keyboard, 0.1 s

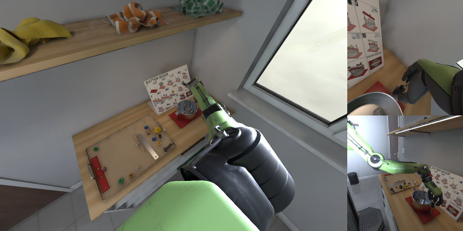R 190 649 681, 2 100 2, 67 -3 75, 35, tips 15 22 124, 23 72 125, 6 72 125, -10 41 63. Base. Head -41 53. Camera 800, 0 80 61, 100 0 0

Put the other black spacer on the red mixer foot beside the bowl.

> a2 r21 s1 e2 x1
